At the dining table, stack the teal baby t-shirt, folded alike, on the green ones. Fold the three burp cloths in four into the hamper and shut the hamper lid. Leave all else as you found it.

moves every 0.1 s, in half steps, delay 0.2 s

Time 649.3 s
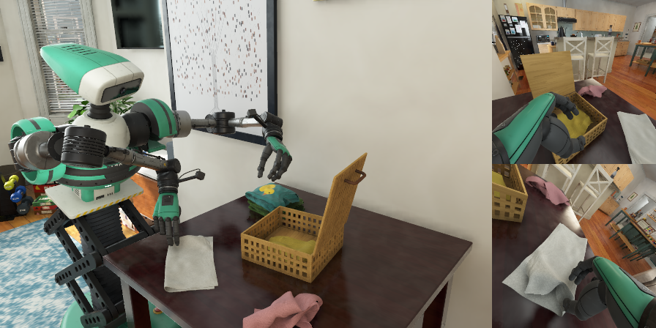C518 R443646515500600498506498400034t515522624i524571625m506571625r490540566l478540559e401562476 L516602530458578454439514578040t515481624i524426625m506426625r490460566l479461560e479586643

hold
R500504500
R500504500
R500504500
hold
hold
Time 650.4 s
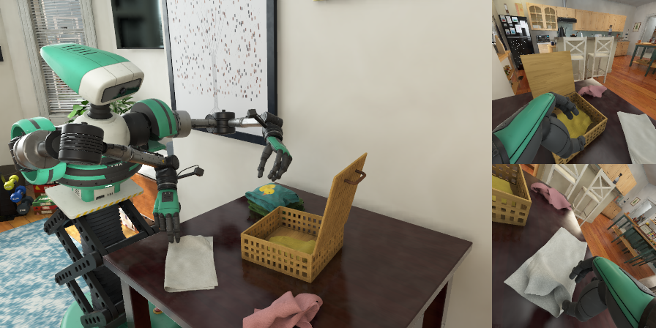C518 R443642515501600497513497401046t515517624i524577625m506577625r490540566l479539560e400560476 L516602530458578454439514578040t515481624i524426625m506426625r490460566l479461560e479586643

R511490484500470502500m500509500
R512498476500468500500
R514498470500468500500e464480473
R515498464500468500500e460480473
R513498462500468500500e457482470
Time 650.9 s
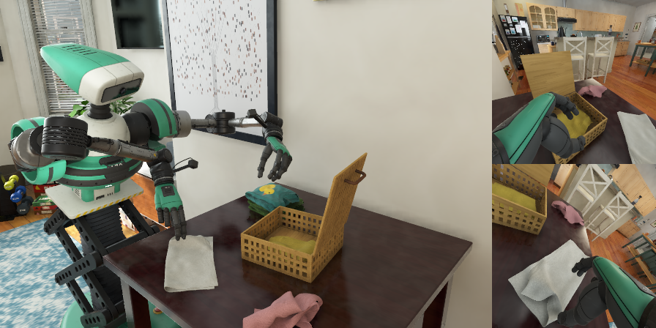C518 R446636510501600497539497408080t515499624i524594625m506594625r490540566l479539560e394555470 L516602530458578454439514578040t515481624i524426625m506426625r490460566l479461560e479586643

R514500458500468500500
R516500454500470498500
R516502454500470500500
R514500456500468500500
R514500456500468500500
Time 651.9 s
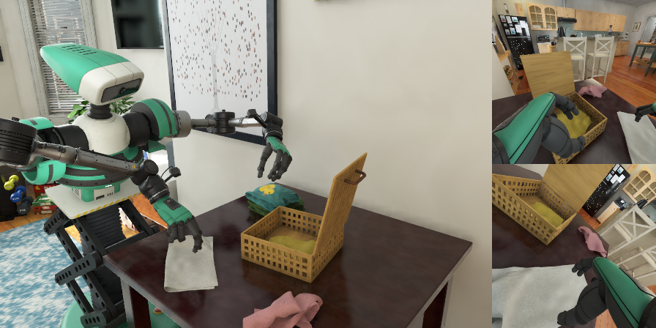C518 R454635488502600499584497447080t515499624i524594625m506594625r490540566l479539560e370552456 L516602530458578454439514578040t515481624i524426625m506426625r490460566l479461560e479586643

R510510469498470500500
R509514473500468500500
R509518475500468500500
R509520473500470500500e483516491
R507522475500470500500e484524489
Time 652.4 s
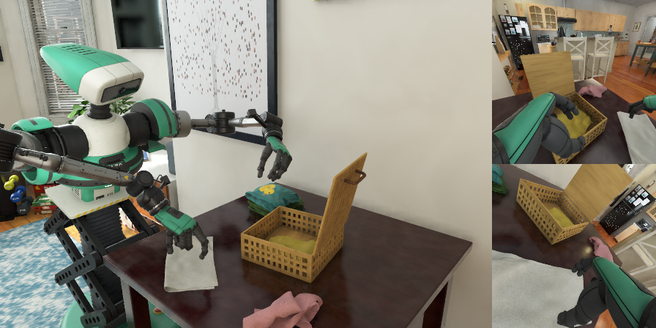C518 R457638480502600499597498474080t515499624i524594625m506594625r490540566l479539560e363554453 L516602530458578454439514578040t515481624i524426625m506426625r490460566l479461560e479586643

R507522475500468500500e484526489
R506520479500470500500e491524492
R505518481500474500500e495516495
R502520486500480500500
R504514489500484500500
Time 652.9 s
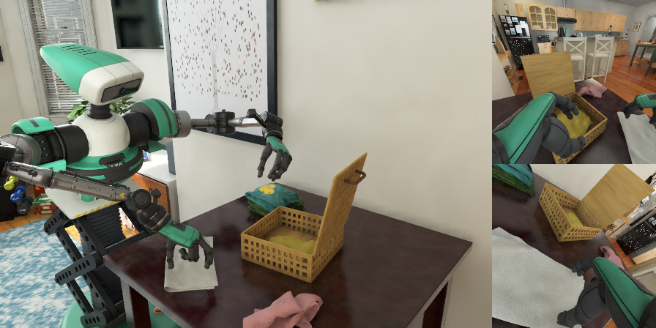C518 R459643474502600500600498500080t515499624i524594625m506594625r490540566l479539560e360560450 L516602530458578454439514578040t515481624i524426625m506426625r490460566l479461560e479586643

R501506494
R500504500
hold
hold
hold
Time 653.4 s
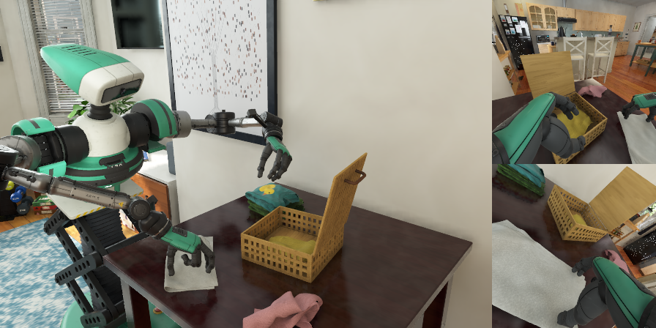C518 R460645471502600500599498512080t515499624i524594625m506594625r490540566l479539560e360563450 L516602530458578454439514578040t515481624i524426625m506426625r490460566l479461560e479586643

R498506500
R498510500
R500514500
R500514500
R500514500
R500514500
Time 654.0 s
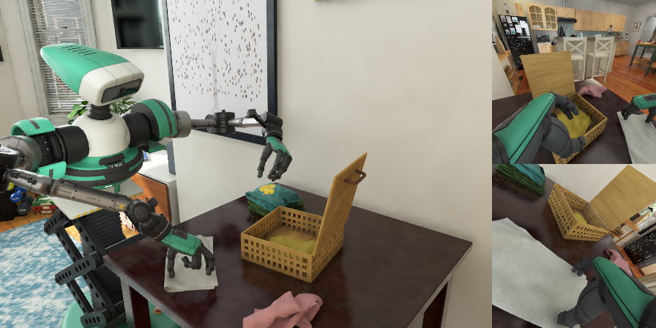C518 R460647471502600500599498512080t515499624i524594625m506594625r490540566l479539560e360564449 L516602530458578454439514578040t515481624i524426625m506426625r490460566l479461560e479586643

R500514500
R500512500
R500502500
Rt500501500
Rt500501500
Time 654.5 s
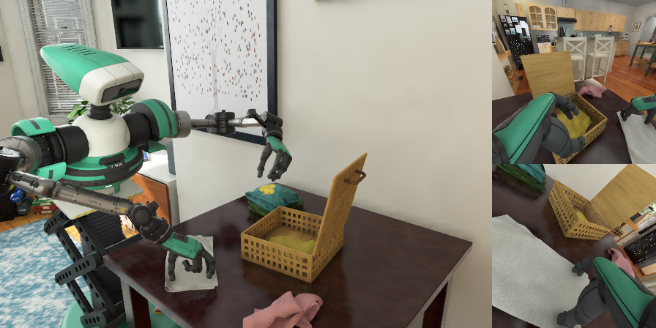C518 R460649471502600500599498511081t515498624i524594625m506594625r490540566l479539560e361565449 L516602531458578454439514578040t515481624i524426625m506426625r490460566l479461560e479586643

R498502502
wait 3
R500504500
hold
R500504500
R500506500
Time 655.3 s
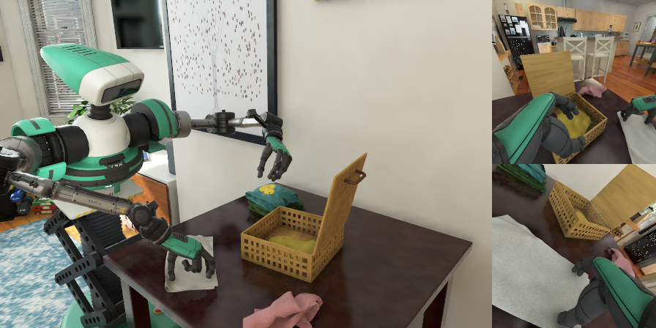C518 R460649471502600500599498512080t515499624i524594625m506594625r490540566l479539560e361565449 L516602530458578454439514578040t515481624i524426625m506426625r490460566l479461560e479586643

R498506502500502498500
R494504501500506498500
R489506502500510500500
R489506502500512500500
R487506504500514498500
R485506505500516498500t502500500
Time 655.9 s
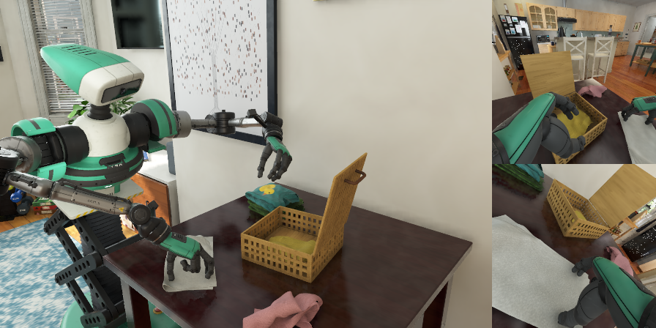C518 R459649471502600500600498508079t514500624i524594625m506594625r490540566l479539560e360565449 L516602530458578454439514578040t515481624i524426625m506426625r490460566l479461560e479586643

R483506505500516500500
R483506505500518498500
R485506505500518498500t503499500
R485506503500516498500t503498500
R485506503500516498500
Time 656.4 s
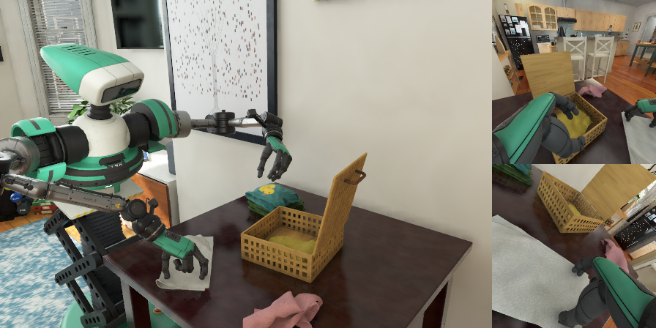C518 R455649473503600499600497493078t514500624i524594625m506594625r490540566l479539560e356567448 L516602530458578454439514578040t515481624i524426625m506426625r490460566l479461560e479586643

R487506504500516498500
R489506504500512500500
R491506504500508500500
R493506503500506498500t502498500
hold
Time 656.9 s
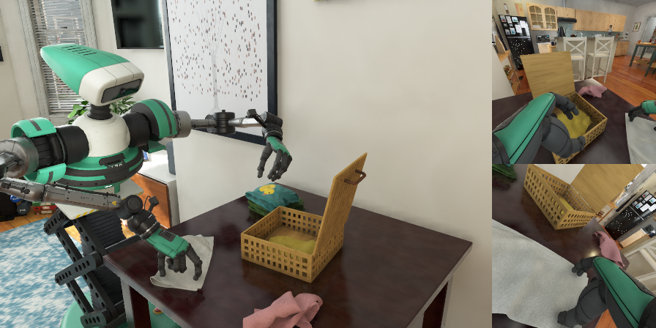C518 R452649473503600499598497480079t515500624i524594625m506594625r490540566l479539560e354569448 L516602530458578454439514578040t515481624i524426625m506426625r490460566l479461560e479586643

hold
Rt501499500
hold
R498506502
R496506501500504500500
R491504503500508500500
R487504504500512500500t500499500
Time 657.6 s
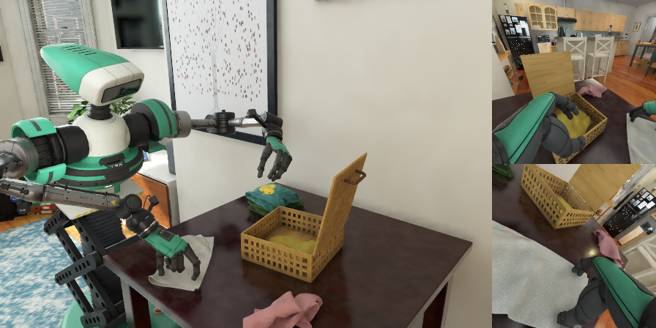C518 R451649474503600499597497477080t516499624i524594625m506594625r490540566l479539560e353569447 L516602530458578454439514578040t515481624i524426625m506426625r490460566l479461560e479586643

R485504503500514498500
R485504503500516498500
R483506503500516500500
R482506501500518500500
R482504501500518500500
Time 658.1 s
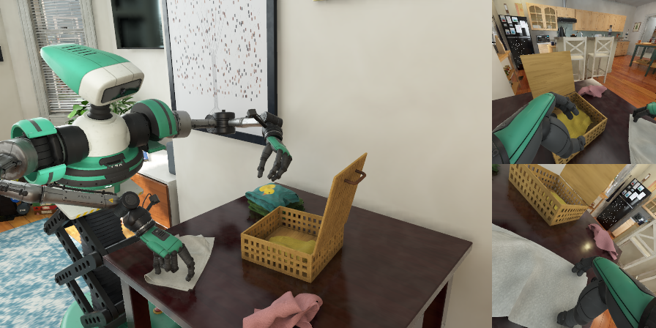C518 R448649474503600499594497465080t515499624i524594625m506594625r490540566l479539560e352571447 L516602530458578454439514578040t515481624i524426625m506426625r490460566l479461560e479586643

R482504501500518500500t500499500
R482504499500516500500
R482504497500516500500
R482504497500518500500t499499500
R482504497498516500500
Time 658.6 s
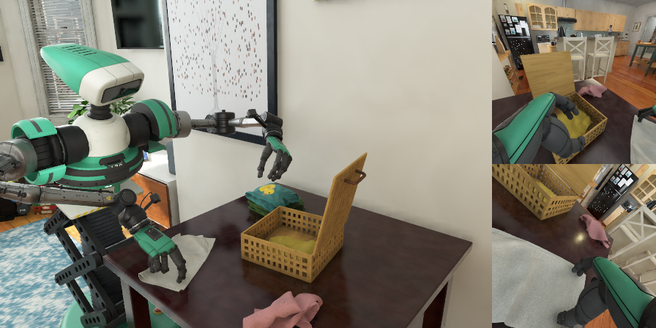C518 R443649474502600499587498451080t516499624i524594625m506594625r490540566l479539560e350572447 L516602530458578454439514578040t515481624i524426625m506426625r490460566l479461560e479586643

R483506495498514500500
R483506495500512500500t499500500
R481504493500512500500
R481504491500510500500
R481504491500510498500
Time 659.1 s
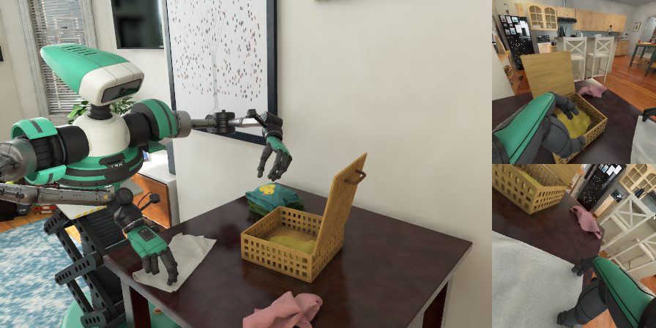C518 R439649473502600498580498440080t515499625i524594625m506594625r490540566l479539560e348573447 L516602531458578454439514578040t515481624i524426625m506426625r490460566l479461560e479586643

R479504490500510500500
R480506488498510500500
R484504489498508500500
R484504489500508500500
R487504492500506500500t498501500
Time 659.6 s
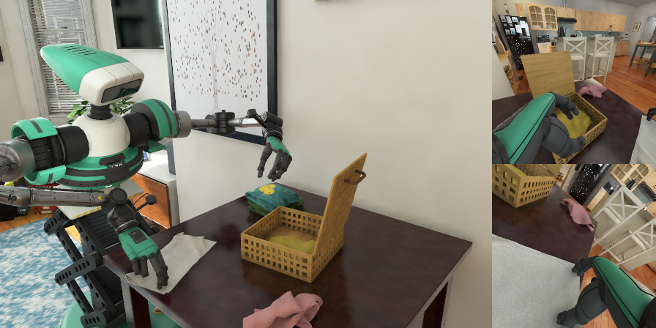C518 R433649470502600498573497432080t516499625i524594625m506594625r490540566l479539560e344574447 L516602531458578454439514578040t515481624i524426625m506426625r490460566l479461560e479586643

R491504494
R497504495498502500500
R498504498
Rt498501500
hold
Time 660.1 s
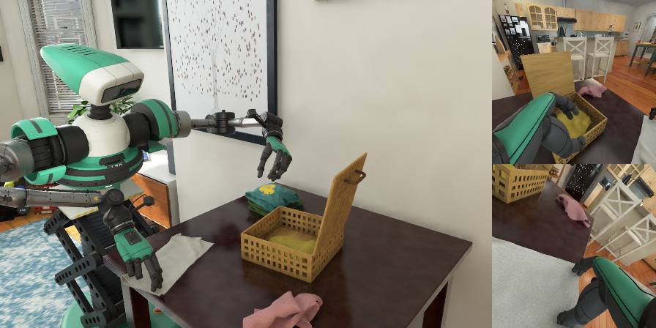C518 R431649468501600498570498429080t515499624i524594625m506594625r490540566l479539560e342574447 L516602530458578454439514578040t515481624i524426625m506426625r490460566l479461560e479586643

R500500500500498500500
R498494500500492500500
R498488498498488498500t499501500
R498480498498482498500t501500500
R496476499500478498500
R496474499500476498500
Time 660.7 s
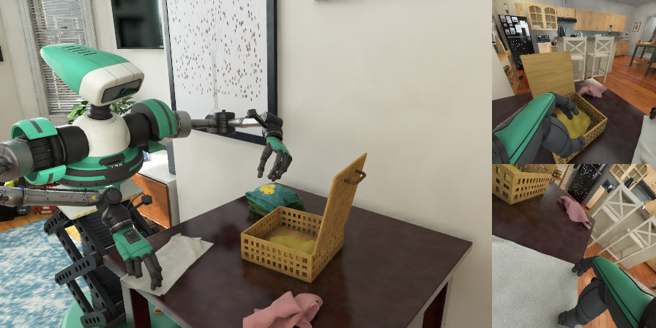C518 R431648468501600498573498431080t514499624i524594625m506594625r490540566l479539560e339574447 L516602530458578454439514578040t515481624i524426625m506426625r490460566l479461560e479586643

R496480497500474498500
R496488497498474498500
R496496497499474496500
R497500495499474494500
R497500495499474494500
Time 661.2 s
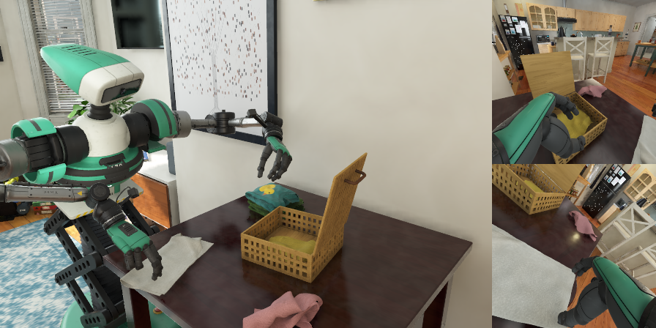C518 R430641467504600498587495451079t514499624i524594625m506594625r490540566l479539560e330572448 L516602530458578454439514578040t515481624i524426625m506426625r490460566l479461560e479586643

R499500496499474494500
R499500496499476494500
R499500494499476494500e478496508
R501502494499474494500
R501502496499474494500
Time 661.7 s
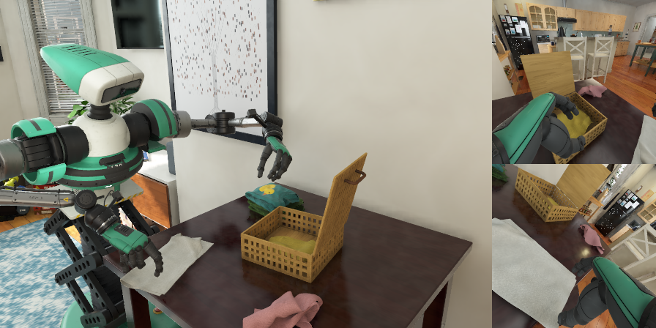C518 R430641466510599499596490473080t515499624i524594625m506594625r490540566l479539560e322574450 L516602530458578454439514578040t515481624i524426625m506426625r490460566l479461560e479586643

R501504496499474494500
R501500494499474494500
R501500492499474494500
R501502494499474494500
R503502496499474492500
